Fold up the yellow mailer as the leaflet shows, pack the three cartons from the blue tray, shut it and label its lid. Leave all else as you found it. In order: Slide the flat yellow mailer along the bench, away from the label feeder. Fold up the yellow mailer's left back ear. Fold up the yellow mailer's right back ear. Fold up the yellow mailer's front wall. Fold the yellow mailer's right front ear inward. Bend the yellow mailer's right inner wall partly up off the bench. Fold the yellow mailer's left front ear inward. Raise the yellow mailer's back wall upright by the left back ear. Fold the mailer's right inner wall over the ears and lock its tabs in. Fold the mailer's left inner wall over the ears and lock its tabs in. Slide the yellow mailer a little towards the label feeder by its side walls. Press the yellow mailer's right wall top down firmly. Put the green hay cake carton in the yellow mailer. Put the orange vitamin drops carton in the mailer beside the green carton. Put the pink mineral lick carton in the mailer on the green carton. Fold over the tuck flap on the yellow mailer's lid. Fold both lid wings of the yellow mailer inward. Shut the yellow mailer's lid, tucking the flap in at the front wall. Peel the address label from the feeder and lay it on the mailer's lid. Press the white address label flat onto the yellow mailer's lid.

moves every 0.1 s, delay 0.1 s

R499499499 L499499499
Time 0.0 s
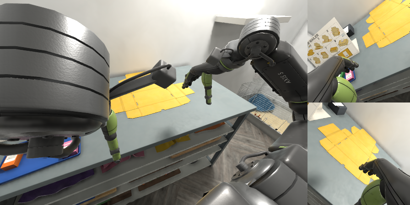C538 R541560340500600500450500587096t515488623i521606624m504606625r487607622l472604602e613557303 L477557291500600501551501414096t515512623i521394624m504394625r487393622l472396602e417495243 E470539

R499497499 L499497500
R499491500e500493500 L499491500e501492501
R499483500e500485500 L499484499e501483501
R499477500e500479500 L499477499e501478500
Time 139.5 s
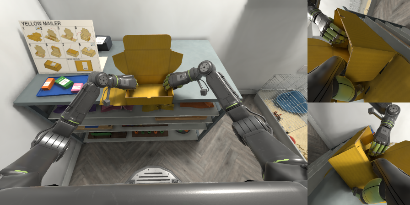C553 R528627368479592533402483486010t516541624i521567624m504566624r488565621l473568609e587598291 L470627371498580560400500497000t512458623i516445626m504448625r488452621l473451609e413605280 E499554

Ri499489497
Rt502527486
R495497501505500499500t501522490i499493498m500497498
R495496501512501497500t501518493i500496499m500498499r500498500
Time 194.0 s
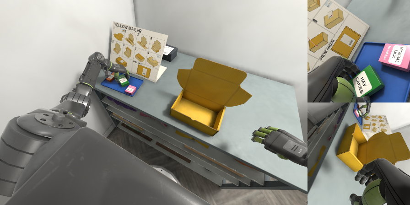C554 R610617284524589538429489569030t514524624i521569625m504569625r487570622l473572609e598611189 L449644402497600505413500450050t516486624i521422625m504421625r487422622l473409609e426597316 E529554

L508465494500499500500
L521467487500497500500
L533475480500496500500
L541485475500495500500e506517487
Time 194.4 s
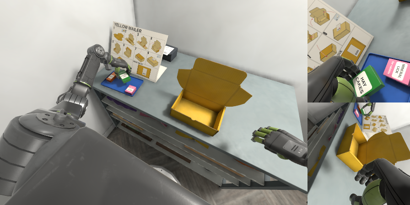C554 R610617284524589538429489569030t514524624i521569625m504569625r487570622l473572609e598611189 L456631399497600505415500448050t516486624i521422625m504421625r487422622l473409609e423596314 E529554

L545491473500494499500
L546492473499494499500
L546493472499494500500
R500499499 L545493473500494500500
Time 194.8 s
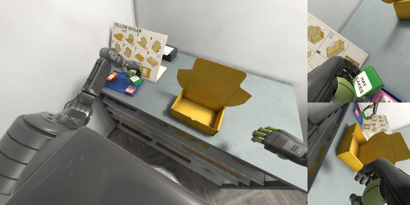C554 R610617284524589538429489569030t514524624i521569625m504569625r487570622l473572609e598611189 L475627387497600504420500440050t516486624i521422625m504421625r487422622l473409609e426604309 E529554

L545493473500494499500
L546493473500494499500
L545493473500494500500
L545493473499494500500t499489499r501502500e531511498
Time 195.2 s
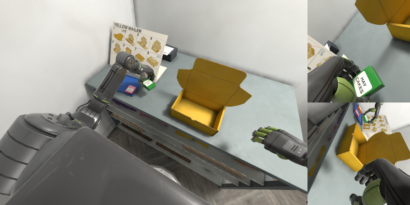C554 R610617284524589538429489569030t514524624i521569625m504569625r487570622l473572609e598611189 L495625376497600504426500433050t516486624i521422625m504421625r487422622l473409609e434610307 E529554

L546493472499494500500
L545494473500494500500
L544494474500494500500
L545496473500494500500
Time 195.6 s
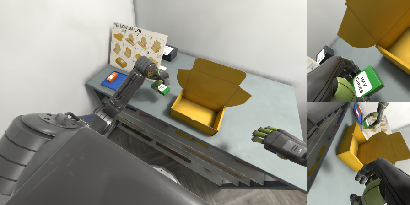C554 R610617284524589538429489569030t514524624i521569625m504569625r487570622l473572609e598611189 L516622364496600503433500426050t515486624i521422625m504421625r488422622l473409609e447614306 E529554

L545497474500494500500
L546498473500494499500e535500498
L546498474500494499500e527493507
L545499474500494500500e524486515
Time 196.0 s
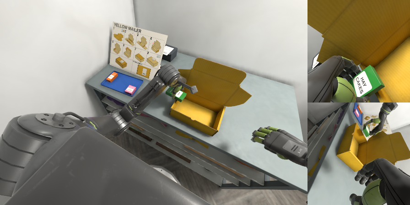C554 R610617284524589538429489569030t514524624i521569625m504569625r487570622l473572609e598611189 L536621352496600503440500420050t515486624i521422625m504421625r488422622l473409609e463615305 E529554

L543501475500494500500e523483516
L541505476499494499500e524483514
L530514483499496499500e516490508
L513527492e502502498
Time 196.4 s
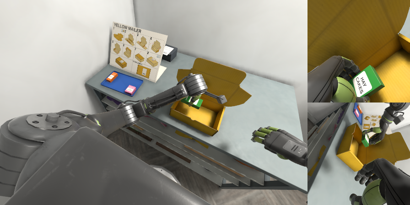C554 R609617284524589538429489569030t514524624i521569625m504569625r487570622l473572609e597611189 L555623342496600503448500415050t515486624i521422625m504421625r488422622l473409609e474608311 E529554

L501535497e493509491
L497538499e491510489
L498533500e493509491
L499524500e496506494
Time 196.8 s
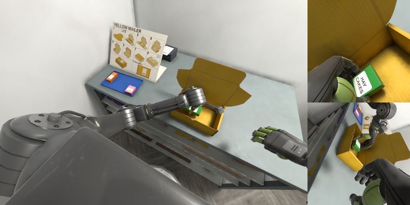C554 R609617284524589538429489569030t514524624i521569625m504569625r487570622l473572609e598611189 L557639341496600502448500414050t515486624i521422625m504421625r488422622l473409609e473611308 E529554

L499514499
hold
L498500500
hold
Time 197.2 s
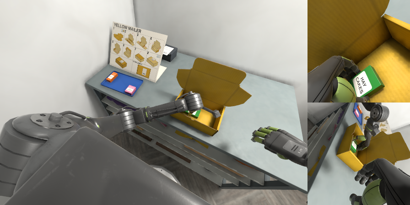C554 R609617284524589538429489569030t514524624i521569625m504569625r487570622l473572609e598611190 L557644341496600503448500415050t515486624i521422625m504421625r488422622l473409609e471612307 E529554

hold
Lt500494500i500503500m500501500r500501500
Lt499500500i500501500m500501500r499500500
Lt500502500i500498500m500498500r500498500l500498499
Lt500504500i500496500m500495500r500495500l500496498
Lt500507500i500491500m500491500r501491500l500494498
Lm500493500r500492500l499496499
Lt500504500i500495500l499499500
Lt500501500i500499500l500504501
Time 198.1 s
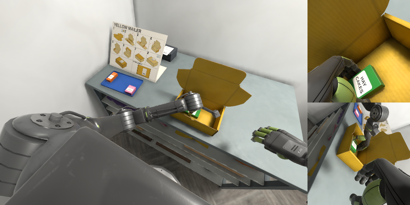C554 R609617284524589538429489569030t514524624i521569625m504569625r487570622l473572609e598611189 L557644341496600503448500414064t515493625i521414626m504413625r488414622l473407608e471612307 E529554

hold
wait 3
Ll500501501
L498499500
Ll499500500
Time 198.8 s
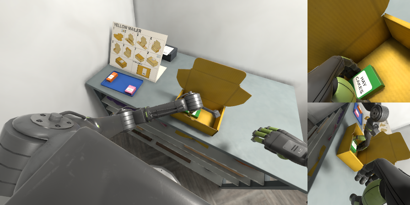C554 R609617284524589538429489569030t514524624i521569625m504569625r487570622l473572609e598611189 L557644341496600503448500415067t515494625i521412626m504413625r488412622l473410609e471612307 E529554

L498499500500499500500
Ll500499500
L499496499t500507500i500493500m500493500r500493500l500493498
L499478499t500517499i500485500m500482500r500485500l499483492
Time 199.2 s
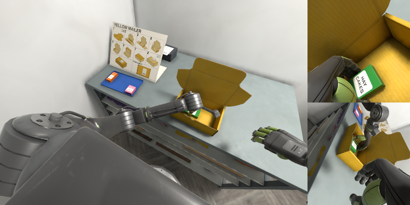C554 R609617284524589538429489569030t514524624i521569625m504569625r487570622l473572609e598611189 L557644341496600502449500414067t515494625i521412626m504413625r488412622l473413610e471613307 E529554

L499458500
L497451501t500511498i500492499r500491499
L493453503498500501500i500496499r500494499e506480522
L477465510492500503500m500499500r500496500e491478527
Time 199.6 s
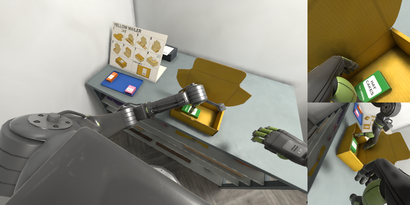C554 R609617284524589538429489569030t514524624i521569625m504569625r487570622l473572609e597611189 L556630341496600503449500414096t515510624i521398626m504395625r488398622l473400605e474609310 E529554

L459480518487499504500e478485522
L450489522484499504500
L448492523483499504500
L450493523484499504500
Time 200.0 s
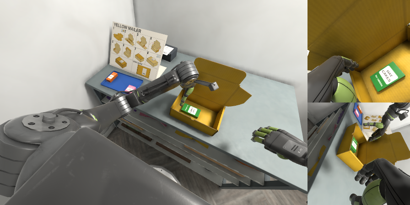C554 R609617284524589538429489569030t514524624i521569625m504569625r487570622l473572609e597611189 L541619347491599485450483415096t515512623i521395624m504394625r488394622l473399604e466602319 E529554

L449495524486499502500e466487511
L449497524490499499500e457486509
L449498526494499496500e455491503
L450501526498499492500
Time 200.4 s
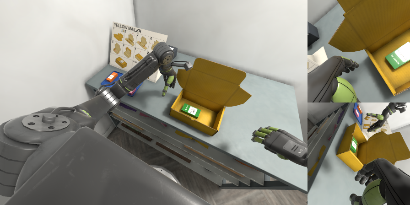C554 R610617284524589538429489569030t514524624i521569625m504569625r487570622l473572609e597611189 L522617355489594467452465420096t515512623i521395624m504394625r488394622l473399604e450598324 E529554

L450502527501498489500
L451502527502498488500
L451503527503498488500
L451504527503498488500
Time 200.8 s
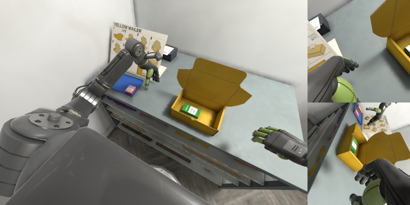C554 R610617284524589538429489569030t514524624i521569625m504569625r487570622l473572609e598611189 L498618369504593464448471419096t515512623i521395624m504394625r488394622l473399604e431596319 E529554

L452504527503498489500
L453504526504498492500
L453505526506498495500
L453506526507498499500
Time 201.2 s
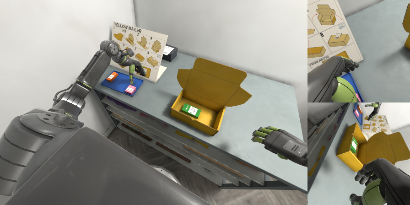C554 R610617284524589538429489569030t514524624i521569625m504569625r487570622l473572609e598611189 L478620381521593469447484417096t515512623i521395624m504394625r488394622l473399604e419595313 E529554

L454507525508498504500
L455508525509498508500
L455509525510498510500
L456509524511498511500
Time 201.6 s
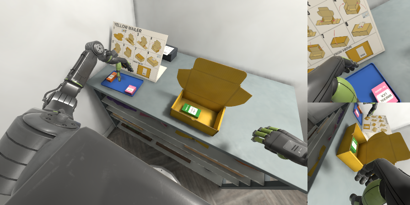C554 R610617284524589538429489569030t514524624i521569625m504569625r487570622l473572609e598611189 L457624394518597481450492414096t515512623i521395624m504394625r488394622l472399604e414591312 E529554

L455509524511497512500
L456509524511497512500
L460509523510498511500
L475505513506498507500
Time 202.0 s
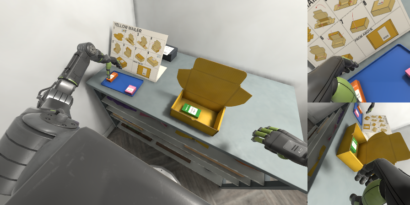C554 R610617284524589538429489569030t514524624i521569625m504569625r487570622l473572609e598611189 L436629406501600497454498411096t515512623i521395624m504394625r488394622l472399604e412589313 E529554

hold
L500498499
L501498499501500500500
hold
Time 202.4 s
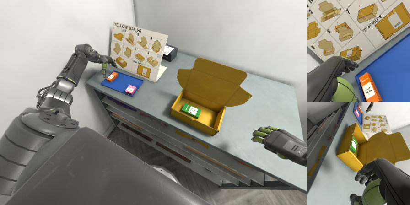C554 R610617284524589538429489569030t514524624i521569625m504569625r487570622l473572609e598611189 L429631409495600502456500410096t515512623i521395624m504394625r488394622l472399604e412588313 E529554

hold
L501498498
hold
hold
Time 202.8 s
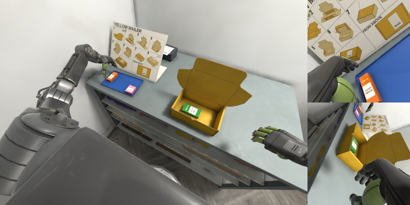C554 R610617284524589538429489569030t514524624i521569625m504569625r487570622l473572609e598611189 L430631409496600502456500410096t515512623i521395624m504394625r488394622l472398604e412588313 E529554

L499508500500501500500
L497522502500502500500
L498529502500502500500
L499526500
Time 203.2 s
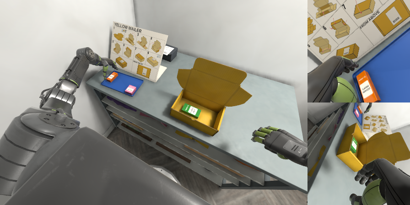C554 R610617284524589538429489569030t514524624i521569625m504569625r487570622l473572609e598611189 L429637410496600502454500411096t515512623i521395624m504394625r488394622l472398604e413589314 E529554

L500517499
hold
hold
hold
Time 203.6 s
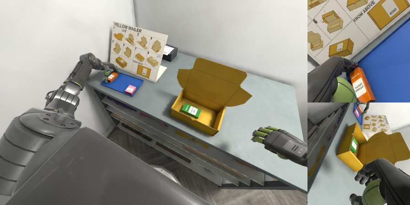C554 R610617284524589538429489569030t514524624i521569625m504569625r487570622l473572609e598611189 L429644410496600502453500412096t515512623i521395624m504394625r488394622l472398604e416591314 E529554

hold
hold
L501498498
hold
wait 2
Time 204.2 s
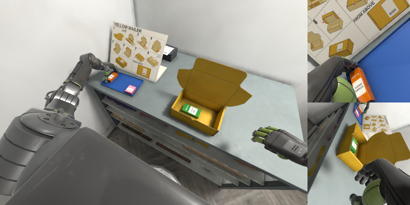C554 R610617284524589538429489569030t514524624i521569625m504569625r487570622l473572609e598611189 L429644410495600502453500412096t515512623i521395624m504394625r488394622l472398603e416592314 E529554

Lt500490501i500508501m500506500r500505500l500504502
hold
Lt500491501i500507500l500505502
Lt500493500i500505500m500506500r500504500l500505502
Lt500493500i500505500r500504500l500505502
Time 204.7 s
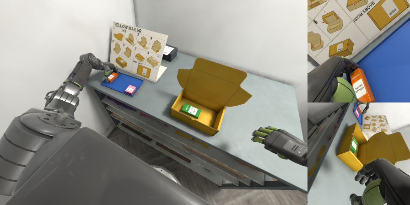C554 R610617284524589538429489569030t514524624i521569625m504569625r487570622l473572609e598611189 L429644410496600502453500412085t515502624i521403625m504400625r488399622l473405607e416592314 E529554

Lt500498500i500501500m500505500r500504500l500506502
Lt500496500i500502500m500501500r500507500l499501500
Lt500492501i500505501m500502500r500508500l499497499
Lt500487501i500508501m500503500
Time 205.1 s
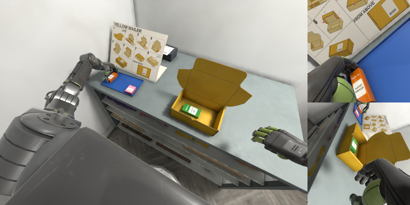C554 R610617284524589538429489569030t514524624i521569625m504569625r487570622l473572609e598611189 L429644410496600502453500412082t515500624i521404625m504403625r488405622l473414610e416592314 E529554

Lt500485501i500509501r500503500
Lm500504500r500501500
Li499509501
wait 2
L501481499
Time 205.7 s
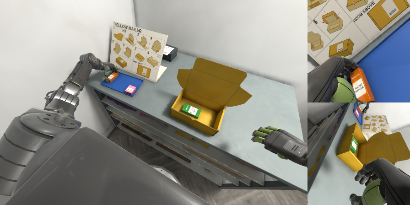C554 R610617284524589538429489569030t514524624i521569625m504569625r487570622l473572609e598611189 L429644410496600502453500412080t515499624i521404625m504403625r487409622l473410609e416592314 E529554

L504464497
L517464489
L532474481
L543484476500501500500
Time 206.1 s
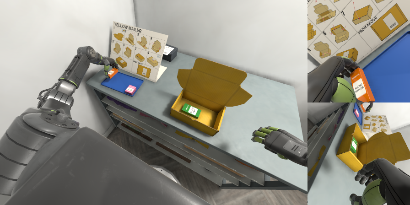C554 R610617284524589538429489569030t514524624i521569625m504569625r487570622l473572609e598611189 L434632407495600503453500411080t515499624i521404625m504403625r487409622l473409609e412589312 E529554

L547490474
L549494472
L549494472499501499500
L548494473
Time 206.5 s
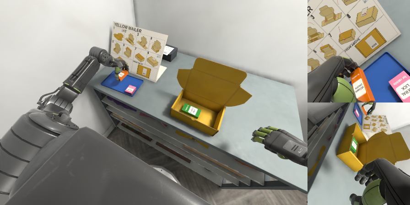C554 R610617284524589538429489569030t514524624i521569625m504569625r487570622l473572609e598611189 L454628396495600503453500412080t515499624i521404625m504403625r487409622l473409609e410593308 E529554

L548493473
L548493473
L548494473500501500500
L549494473
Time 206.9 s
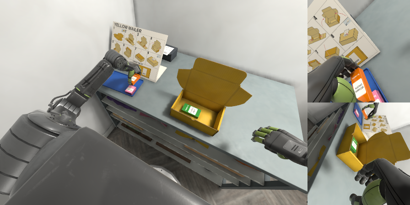C554 R610617284524589538429489569030t514524624i521569625m504569625r487570622l473572609e598611189 L476625385495600503452500412080t515499624i521404625m504403625r487409622l473409609e416598308 E529554

L548494473
L547494473
L547494473499501499500
L547494473
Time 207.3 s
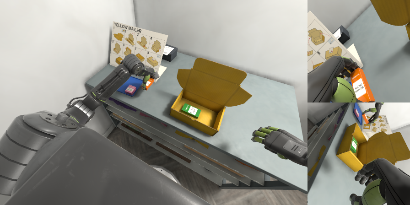C554 R610617284524589538429489569030t514524624i521569625m504569625r487570622l473572609e598611189 L495624375495600503452500412080t515499624i521404625m504403625r487409622l473409609e427603310 E529554

L548495473500501500500
L548495473
L548496473500501500500
L547497473
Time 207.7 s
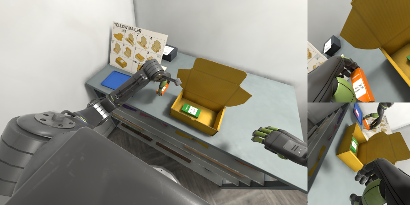C554 R610617284524589538429489569030t514524624i521569625m504569625r487570622l473572609e598611189 L519621361496600503451500413080t515499624i521404625m504403625r487409622l473409609e443608313 E529554

L546498473
L547499472
L547499472500501500500
L547498472e536491503
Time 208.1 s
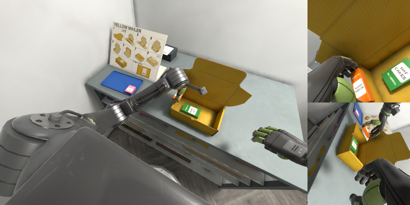C554 R610617284524589538429489569030t514524624i521569625m504569625r487570622l473572609e598611189 L540621349495600503450500413080t515499624i521404625m504403625r487409622l473409609e462610312 E529554

L546499472e532483510
L546499473e536486503
L546499473499501499500e540491493
L545500473e540491489
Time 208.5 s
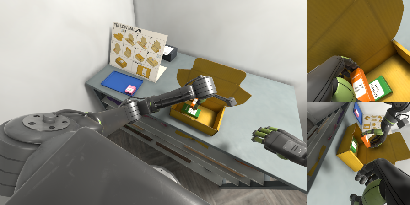C554 R609617284524589538429489569030t514524624i521569625m504569625r487570622l473572609e598611189 L561621337495600503449500414080t515499624i521404625m504403625r487409622l473409609e478605313 E529554

L542504474500501499500e535486494
L527517483e517488502
L510531493e501498501
L501539499e494508496
